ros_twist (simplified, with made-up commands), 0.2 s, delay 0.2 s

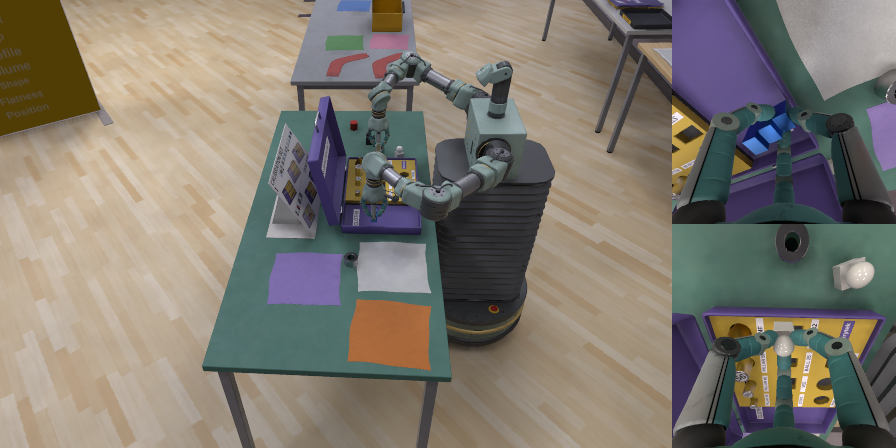R 470 -169 111, 0 -1 -100, -87 49 0, 17, tips 0 -17 146, 15 8 146, -14 9 146. L 484 288 91, 0 0 -100, 1 100 0, 20, tips 0 15 146, 18 -10 146, -17 -9 146. Base. Camera 485 1786 1354, 7 -75 -66, -100 -7 -4

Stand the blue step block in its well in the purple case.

right_twist: {linear: {x: -0.027, y: 0.165, z: -0.022}, angular: {x: 0.00, y: 0.00, z: 0.00}}
right_gripper: {position: 0.002}
right_thumb: {thumb_x: 0.000, thumb_y: 0.000, thumb_z: 0.000}
right_index: {index_x: 0.000, index_y: 0.000, index_z: 0.000}
right_middle: {middle_x: -0.005, middle_y: -0.003, middle_z: 0.005}
left_twist: {linear: {x: -0.033, y: -0.191, z: 0.002}, angular: {x: 0.00, y: 0.00, z: 0.00}}
left_gripper: {position: 0.005}
left_thumb: {thumb_x: 0.000, thumb_y: 0.000, thumb_z: 0.000}
left_index: {index_x: 0.000, index_y: 0.000, index_z: 0.000}
left_middle: {middle_x: 0.005, middle_y: -0.006, middle_z: -0.005}
cmd_vel: {linear: {x: 0.000, y: 0.000}, angular: {z: 0.00}}
